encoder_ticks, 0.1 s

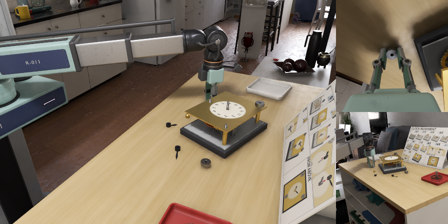R joints -33 94 145 145 0 -94 -14, 677 408 17, 0 0 -100, 73 -68 0, 24. Torso joints 558. Base. Camera 996 -444 489, -44 75 -50, 87 50 -1
1672,3122,145,145,2047,974,1889,24,558,0,0,2048

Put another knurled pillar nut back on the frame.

1672,3125,145,145,2047,971,1889,0,558,0,0,2048
